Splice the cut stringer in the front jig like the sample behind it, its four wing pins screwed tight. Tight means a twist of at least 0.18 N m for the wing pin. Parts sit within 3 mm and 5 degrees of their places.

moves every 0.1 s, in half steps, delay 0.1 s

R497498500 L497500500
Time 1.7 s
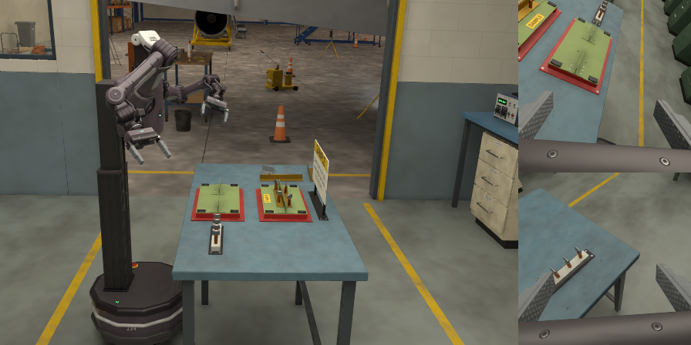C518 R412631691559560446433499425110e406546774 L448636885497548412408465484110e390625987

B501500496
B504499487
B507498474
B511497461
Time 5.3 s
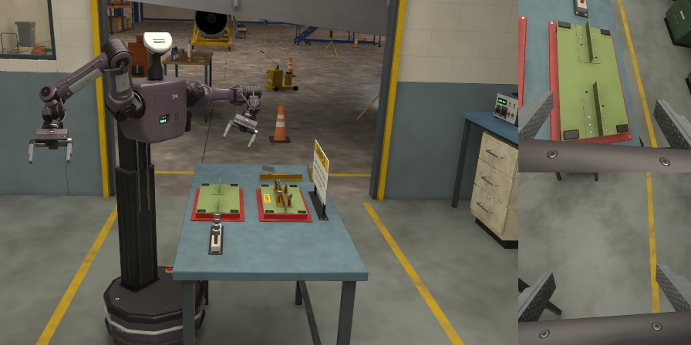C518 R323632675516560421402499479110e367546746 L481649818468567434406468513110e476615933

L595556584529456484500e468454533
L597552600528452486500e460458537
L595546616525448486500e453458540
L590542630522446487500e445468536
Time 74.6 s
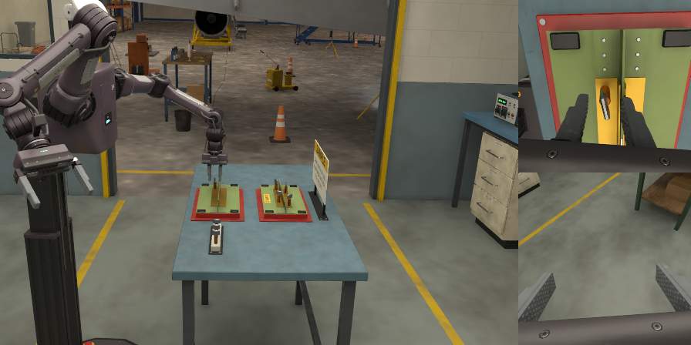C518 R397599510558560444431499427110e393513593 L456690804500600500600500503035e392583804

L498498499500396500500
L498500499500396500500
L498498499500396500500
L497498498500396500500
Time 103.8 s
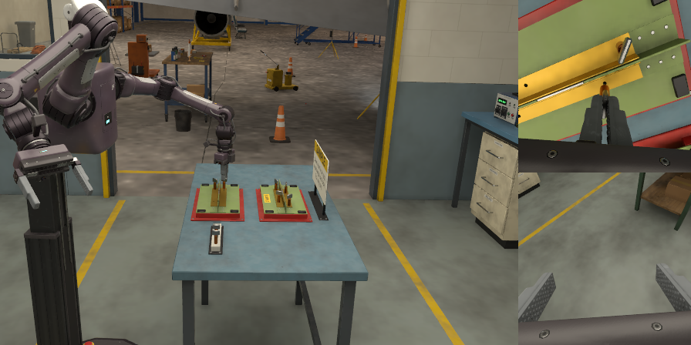C518 R397599510558560444431499427110e393513593 L467685794500600499542501591005e400585800

L497514500
L498514499
L498510499
L498506499500508500500
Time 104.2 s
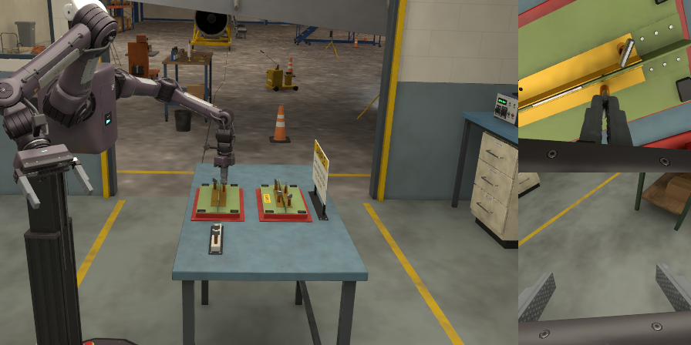C518 R397599510558560444431499427110e393513593 L467689795500600499542501591005e401586799

L498504499500546500500
L498504499500586500500e511492496
L498504499500604500500
L497504498498608499500
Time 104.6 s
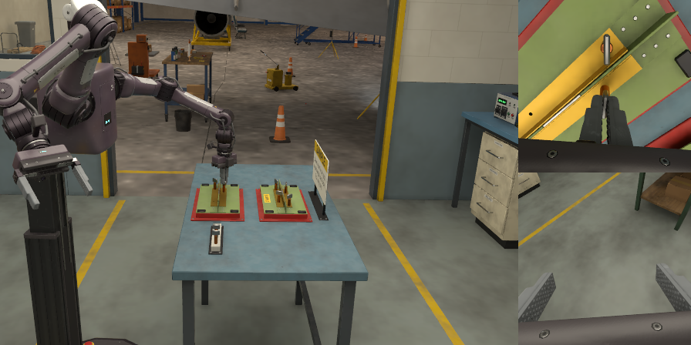C518 R396599510558560444431499427110e393514593 L467689795500600500583500556005e402585799

L497504498498608499500e511484496
L497504498500608500500
L497504498498608499500
L497504498498608499500
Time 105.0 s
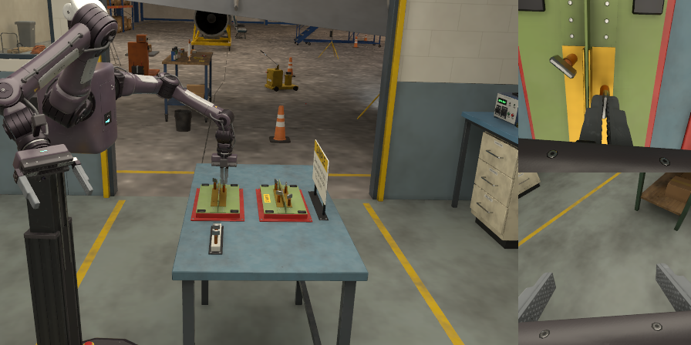C518 R396599510558560444431499427110e393513593 L467689795500600500597500478005e403582798

L496504499500608500500
L494504498499608502500
L494504498499608502500
L494504498499610502500
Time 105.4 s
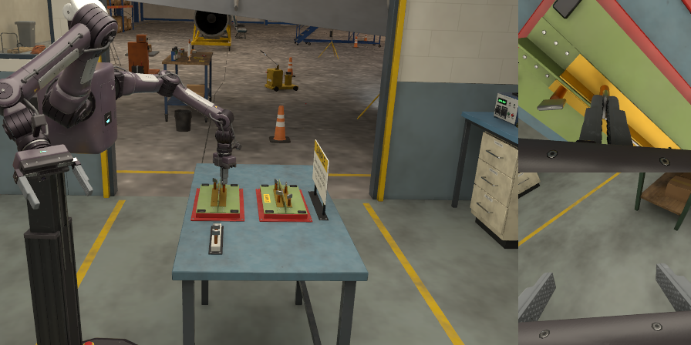C518 R397599510558560444431499427110e393513593 L467689795500600500559500419005e404580798

L496504499499608502500e513484490
L494504501499608502500
L494504501499608502500
L494504501499608502500e505506496
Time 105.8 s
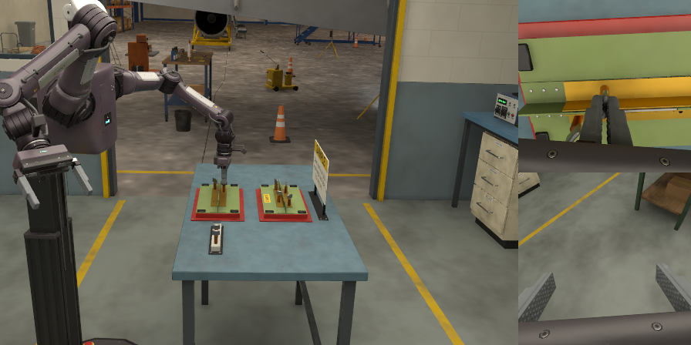C518 R396599510558560444431499427110e393513593 L467689795500600500481500402005e405576797

L494504501500608500500
L494504501500608500500e504504498
L496504502499608502500
L496504502499600502500
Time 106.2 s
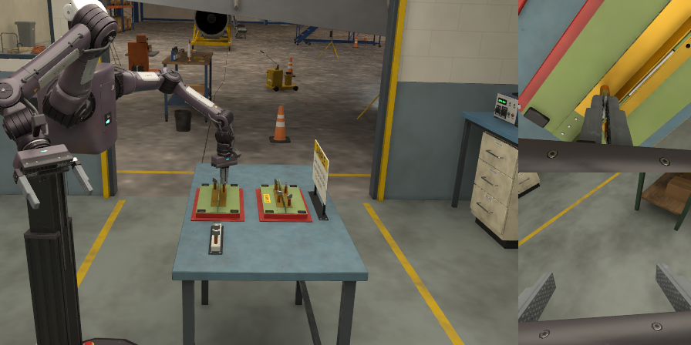C518 R396599510558560444431499427110e393513593 L467689795500600500415500447005e405576797

L496504502500564500500
hold
hold
hold
